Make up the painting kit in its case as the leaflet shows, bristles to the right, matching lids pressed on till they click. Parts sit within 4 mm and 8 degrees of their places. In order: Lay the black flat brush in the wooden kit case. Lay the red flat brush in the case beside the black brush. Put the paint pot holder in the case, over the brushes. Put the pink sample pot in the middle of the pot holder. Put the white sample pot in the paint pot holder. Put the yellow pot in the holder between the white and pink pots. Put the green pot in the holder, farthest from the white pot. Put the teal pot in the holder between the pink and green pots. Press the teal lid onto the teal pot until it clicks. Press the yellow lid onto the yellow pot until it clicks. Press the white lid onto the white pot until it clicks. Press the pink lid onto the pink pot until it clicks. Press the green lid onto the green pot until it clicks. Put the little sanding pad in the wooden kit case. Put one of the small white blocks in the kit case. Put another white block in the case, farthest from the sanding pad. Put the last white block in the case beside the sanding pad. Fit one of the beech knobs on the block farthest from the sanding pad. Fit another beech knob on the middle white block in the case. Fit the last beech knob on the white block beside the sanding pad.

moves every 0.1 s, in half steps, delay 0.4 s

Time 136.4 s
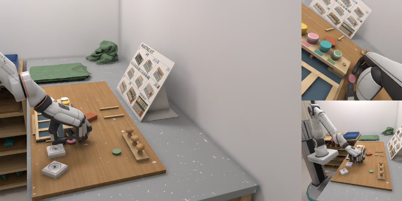C524 R436656488503600501594497534018t524539654i524596656m508562605r486557594l470555585e325529480

Ri500495500
Rt500499500i500499500r500500499
Rt500502499i500497498m501500496r500500496l501501497
Rl501501496
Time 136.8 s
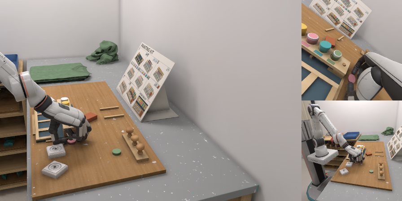C524 R436656488503600501594497534015t524541654i525592657m508562605r486557594l470555585e325529480

Rt500504499i500496499m500500495r500500496
Rm500500495r500500496l501501496
Rr500500496
Rm500500496r500500496l500501497
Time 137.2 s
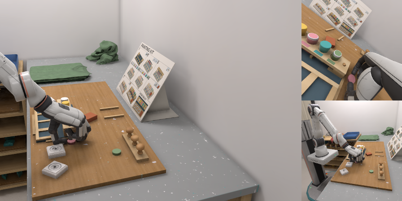C524 R436656488503600501594497534014t524541654i525590656m509562602r486557591l470556582e325529480

Rm500500496r499501496l500500497
R499498499
R499480501m500501496r499501497l500501497
R499458504
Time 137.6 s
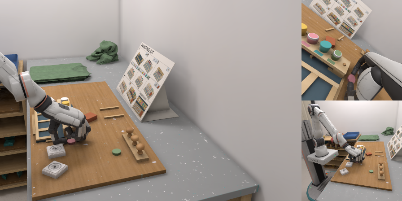C524 R436656488503600501594497534013t524541654i525590656m509562597r486557586l470557578e325529480

R496434513r500502498
R490420524
R482422545
R476436565
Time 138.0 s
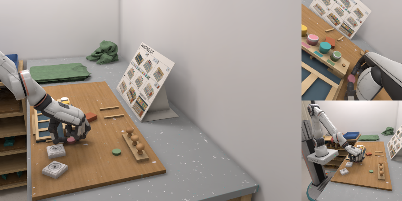C524 R436652488503600501594497534014t524541654i525590657m509563592r486558583l469558575e322529480

R473456582
R469474589
R469490592
R468498593
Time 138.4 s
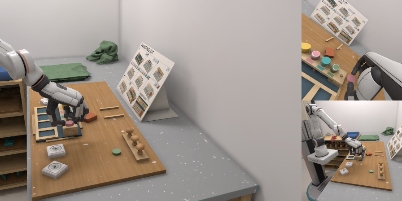C524 R433637498504600501594496534014t524541654i525590657m509563592r486560582l469558574e310527482

R469504592
R471510584
R478518566
R485524542
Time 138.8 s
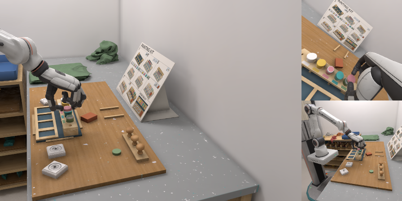C524 R427634517504600500594497535014t524541654i525590657m509563592r486560582l469558574e304527482

R491516520
hold
R499498499
hold
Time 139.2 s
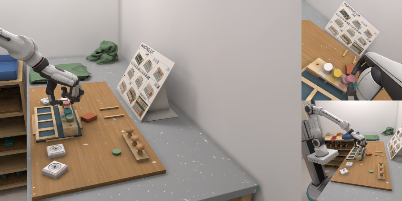C524 R422637532503600500594497535014t524541654i525590657m509563592r486560582l469558574e305527483

hold
hold
R500500497
hold
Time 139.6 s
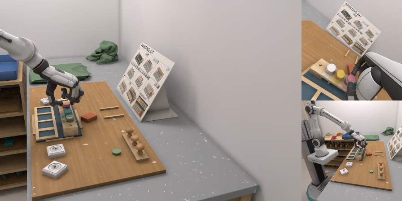C524 R422638533503600501594497535014t524541654i525590657m509563592r486560582l469558574e306527483

R500498497
hold
hold
hold
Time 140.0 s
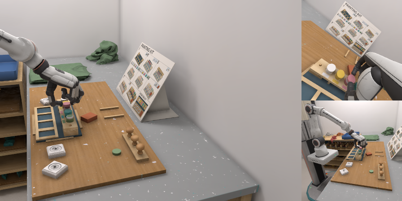C524 R422638533503600501594497535014t524541654i525590657m509563592r486560582l469558574e306527483

R499502499
R499506499
R499510499
R499512499
R499510499
R499508499
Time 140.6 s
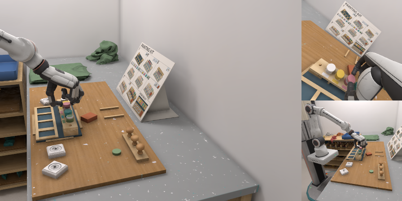C524 R422639532503600501594497535014t524541654i525590657m509563592r486560582l469558574e306527483

R499506499
R499504499
hold
hold
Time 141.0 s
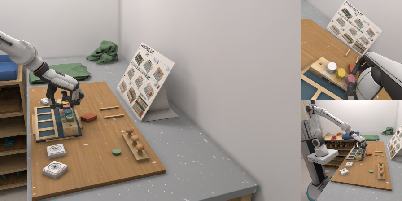C524 R422641532503600501594497535014t524541654i525590656m509563592r486560582l469558574e307527484

Rt500506498i501495498
R499506499t501509497i502491497
R499512499t501511496i502490495m500501499r500501499l500501499
R499514499i502489496m500501498r500501498
R499516499t501511497l500501498
R499518499
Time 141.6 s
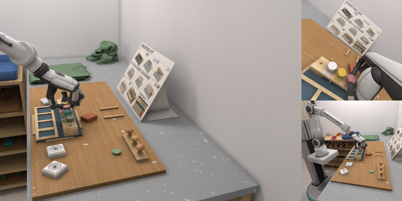C524 R422642532503600501594496535013t524542654i525590656m509563592r486560582l469558574e308527484

R499518499m500500499r499501499
R499516499
hold
hold
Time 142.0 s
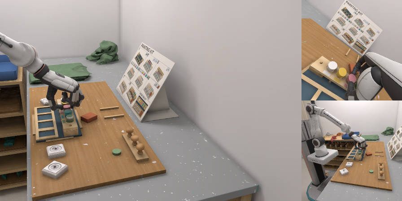C524 R422643533504600501594496535013t524542653i525589655m509564590r486560580l469559573e308527484

R497506497t501506499i501494499
R497502497t500501500i500499500
R499502499t500499500i500501500
Rt500498499
Rt500498500i500501500
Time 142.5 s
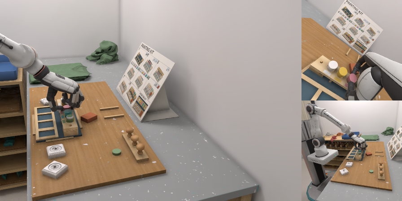C524 R422644533504600501594496535013t523542653i525589656m509564589r485561580l469560572e309527484

Rt500497501i500502500
Rt500495502i499506500m500499505r500498503l501498503
Rt500496501i498507500m500499508r501496505l500498504
Ri499505500m500499508r500497509l501497508
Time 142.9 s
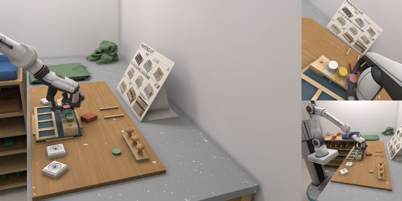C524 R422644533503600501594497535016t523540653i525590656m509564589r485561580l469560572e309527484

Rt501500500m500500509r500499506l500499505
Rm500499508r500500504l501499503
R499494499r500500503l501500502
R500474497m500499503r500500503l501500502
